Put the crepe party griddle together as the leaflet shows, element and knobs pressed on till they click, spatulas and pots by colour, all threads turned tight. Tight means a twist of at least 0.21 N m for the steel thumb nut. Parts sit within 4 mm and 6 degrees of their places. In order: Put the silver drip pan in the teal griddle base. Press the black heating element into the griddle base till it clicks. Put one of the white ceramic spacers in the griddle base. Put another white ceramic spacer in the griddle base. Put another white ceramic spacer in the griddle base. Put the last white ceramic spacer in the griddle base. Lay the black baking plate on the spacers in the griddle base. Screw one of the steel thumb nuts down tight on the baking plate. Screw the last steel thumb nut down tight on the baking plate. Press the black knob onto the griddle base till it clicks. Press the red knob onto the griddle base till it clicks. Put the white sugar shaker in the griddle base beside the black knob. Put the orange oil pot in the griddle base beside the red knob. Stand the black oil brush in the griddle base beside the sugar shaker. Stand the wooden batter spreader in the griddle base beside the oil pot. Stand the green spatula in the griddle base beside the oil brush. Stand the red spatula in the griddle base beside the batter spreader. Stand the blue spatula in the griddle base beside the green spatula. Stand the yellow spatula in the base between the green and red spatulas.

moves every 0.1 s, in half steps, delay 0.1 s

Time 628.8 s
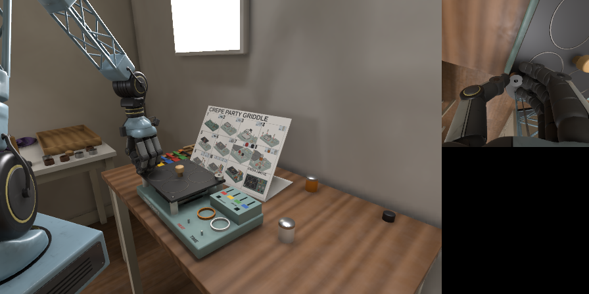C520 R427590458502600494572495431023t500477676i530516676m500524679r470514676e391438390

R502500498500602500500
R502500498500604498500
R502500498500604498500
R502500498500602500500
R502500498500590500500
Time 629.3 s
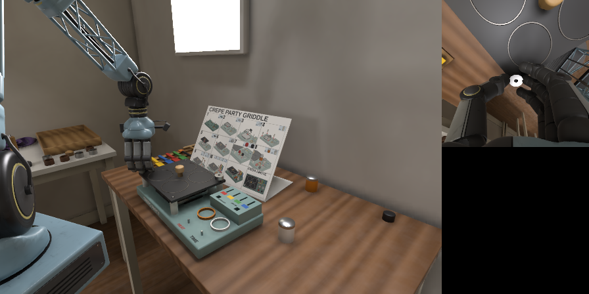C520 R427591458496600495483495402023t500477676i530516676m500524679r470514676e383440393

R500500498500574500500e454518511
R500500498500544500500t500507498m500488496
hold
hold
Rt500506498m500489496r500501500
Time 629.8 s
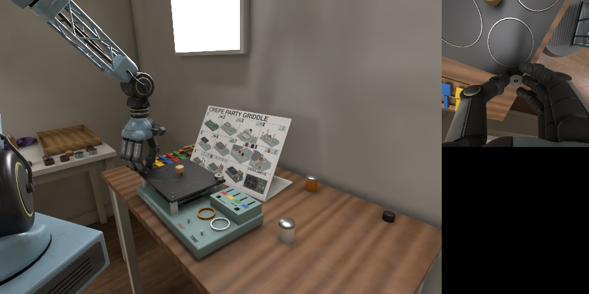C520 R427591458495600497450495414023t500477676i530516676m500523679r470514676e377443394

R500500500500500500500t500504499i500501501m500492498r500501501
R498498498502500496500t500502499i500501500m500497499r500501500e482502496
R494496498502498492500t500499500m500501500r500499500e466502489
R494496498502484494500r500500499e470504493
R498498498500466498500i500501500m500501500r500501500e502494492
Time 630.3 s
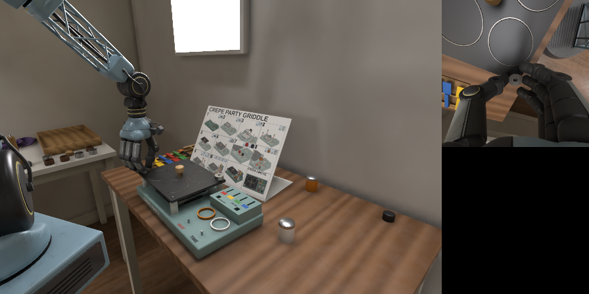C520 R426590458499600498454498411026t500474676i530516676m500524679r470514676e373443393

R500500498500438500500t500500499i500502500m500502500r500502500
R500500498500412500500t500499499i500503500m500503500r500504500
R500500498500402500500t500495500i500508501m500506500r500509501
R500500498500400500500t500491499i500511501m500507499r500514501
R500498500500402500500i500511501m500505499
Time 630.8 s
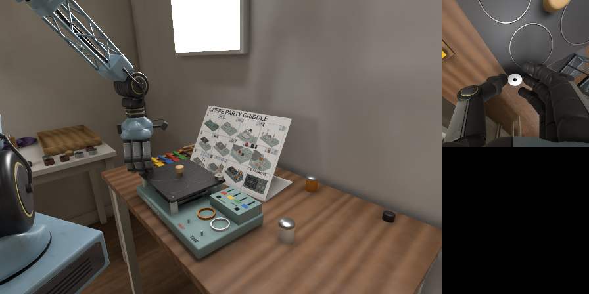C520 R427590458501600498529498404036t500470676i530523677m500529679r470522677e383439390

R500498500500402500500t500496500m500502500r500508501
R500500500500404500500r500504501
R502500500500406502500
R500500500500406502500t500501500
R500500500500406500500
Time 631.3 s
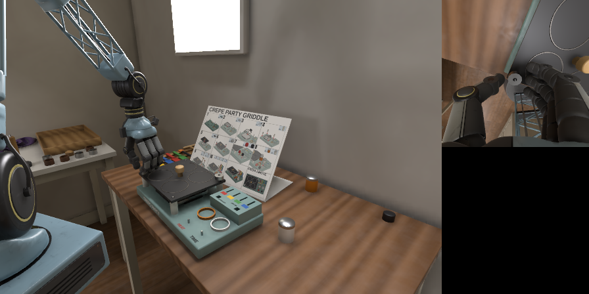C520 R427590458502600499596498473042t500466676i530530678m500531679r470530678e393436387

R500498500500408500500
R500498500500408500500
R502500500500408500500
R500500500500410502500
R500500500498412502500
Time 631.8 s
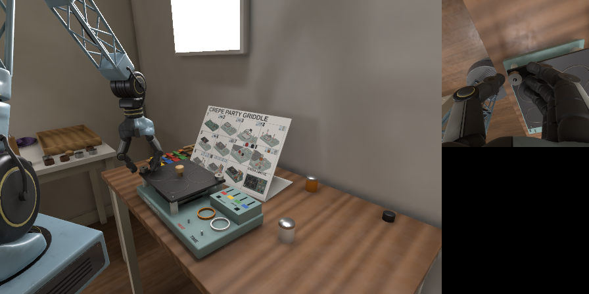C520 R427590458502600501583498555042t500466676i530530678m500531679r470530678e401434384

R500500500500412500500
R500500500500410500500
R500500500500410500500
R502500500500410502500
R500500500500412502500
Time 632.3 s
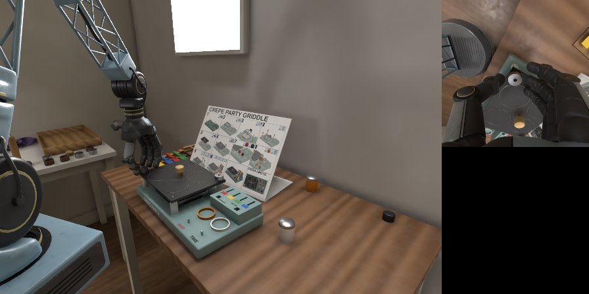C520 R427590458501600502521498598042t500466676i530530678m500531679r470530678e409434382

R500500500500412500500
R500500500500410500500
R500500500500410500500
R500500498500410500500
R500500498498412500500
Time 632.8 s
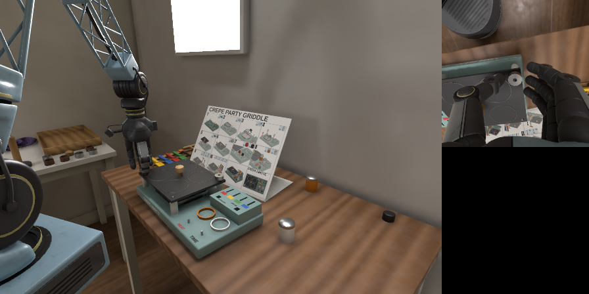C520 R426590458499600502441498581042t500466676i530530678m500531679r470530678e416434381

R500500500498412500500
R500500500500410502500
R500500500500410502500e520502498
R502500500500410500500
R500500500500410500500
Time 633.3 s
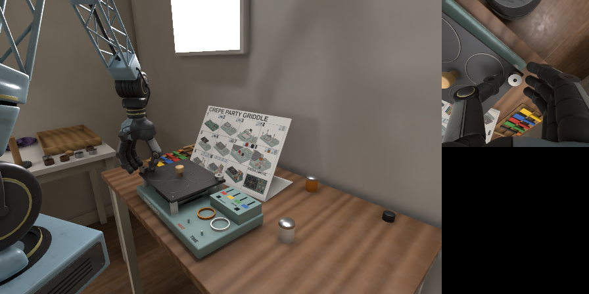C520 R426590458498600500400498500042t500466676i530531678m500531679r470530678e422434381

R500500500500408500500
R500500500500408500500
R500500500500408500500
R502500500500408500500
R502500498500418502500
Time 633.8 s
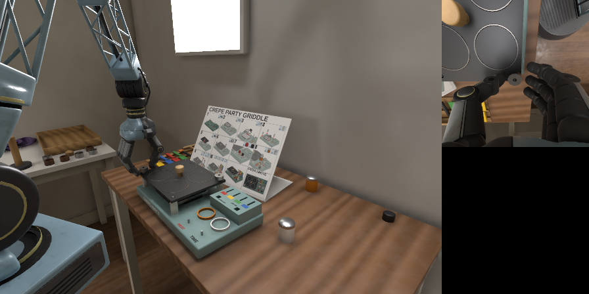C520 R426590458499600499429498429042t500466676i530531678m500531679r470530678e429436380

R500500500500432502500
R500500500500460500500
hold
hold
hold
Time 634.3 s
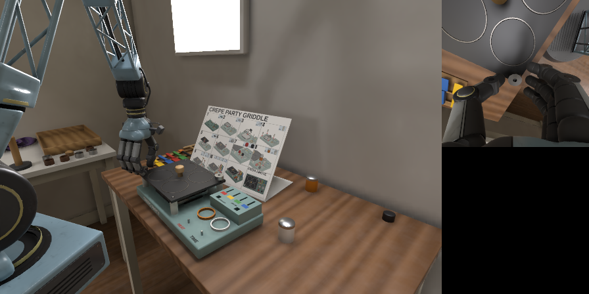C520 R427590458499600498456498410042t500466676i530531678m500531679r470530678e432436380

R500500500500468500500t500502500i500499500m500497499r500498500
R500500500500436500500t500505500i500496500m500494499r500495500
R502500500500438500500t500508500i500492501m500490500r500491500
R500500500500458500500t500511500i500490500m500494500r500495500
R498500500500492500500t500505500i500496500m500495500r500495500
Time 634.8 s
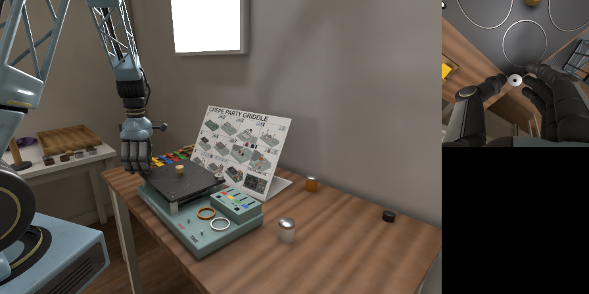C520 R426590458500600498496498400027t500474676i530523678m500524678r470524678e436437380

R500500500500524500500t500499500i500495500m500499500r500496500
R500500498500560500500t500503499i500499500m500497499r500498500
R500500498500586500500t500507498i500498499m500495499r500498499
R500500500500596500500t500511496i500497498m500494498r500497498
R500500500500596500500t500509497
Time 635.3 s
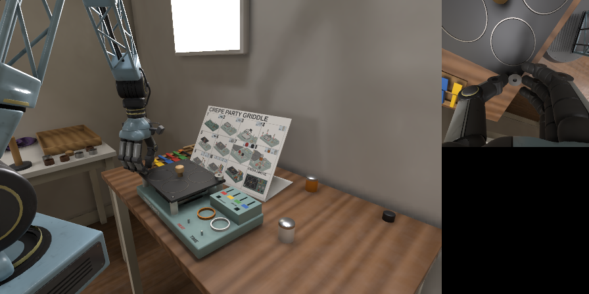C520 R426590458499600499441498419024t500475676i530520677m500522678r470520677e431436380

R500498500500596500500t500509497i500497499m500494498r500497499
R498498498500594500500i500498500
R498500498500594500500
R498498500500594500500
R498498500500592500500
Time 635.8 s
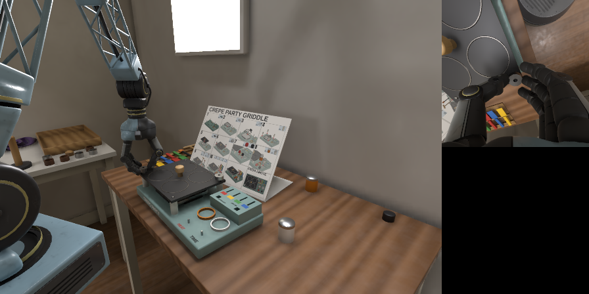C520 R427590458497600500400498495023t500476675i530517676m500522678r470517676e424435381

R498498500500590498500
R500498500500590498500
R498498500500590500500
R498498500500590500500
R500498500500588500500
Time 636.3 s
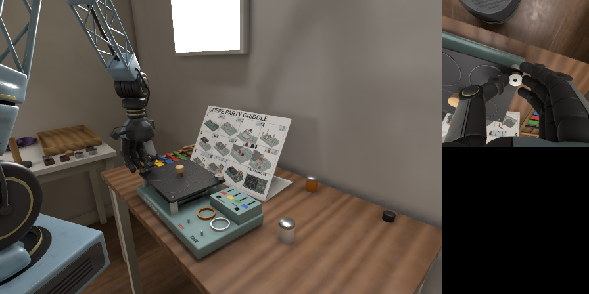C520 R427590458499600502437498578023t500476675i530517676m500523678r470517676e417434381

R498498502500586500500m500493498
R500498502500588498500
R500498502500588498500
R498498502500586500500
R500498502500586500500
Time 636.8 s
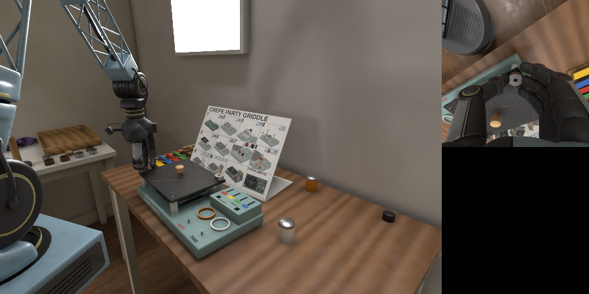C520 R427590458500600502506498600023t500476675i530517676m500523678r470517676e411434382

R500498502500588498500
R500498502500588498500
R502498500500588500500
R502498500500588500500
R500498500500588498500
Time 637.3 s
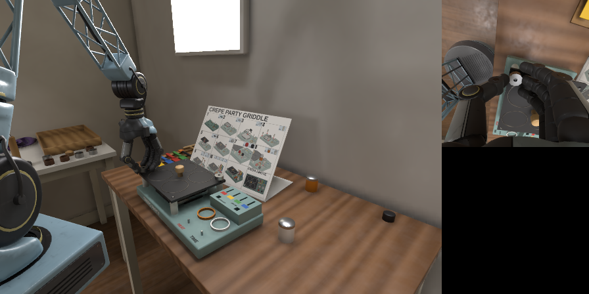C520 R427590458501600501578498562023t500476675i530517676m500523678r470517676e404434384

R502498500500590498500e464504507
R502498500500592500500
R502498500500592500500
R502498500500592498500
R502498500500592498500
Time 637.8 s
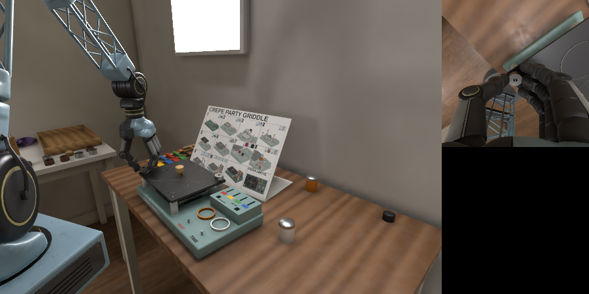C520 R427590458502600499598498481023t500476675i530517676m500522678r470517676e396436386

R502498500500594500500
R502498498500594500500
R500498498500594498500
R500500498500596498500
R500498498500598500500
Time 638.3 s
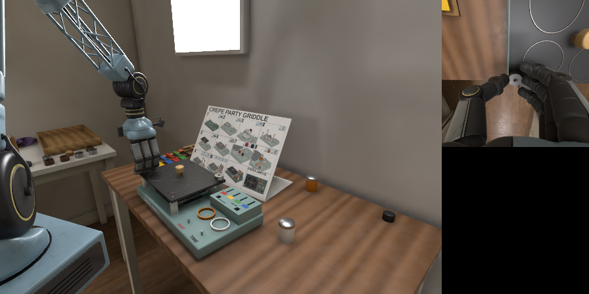C520 R427591458501600498547498412023t500476675i530517676m500522678r470517676e387438389

R500498498500598500500
R500500498500598500500
R500498498500596500500
R500498498500584500500e440524517
R498498498500566500500e424532520
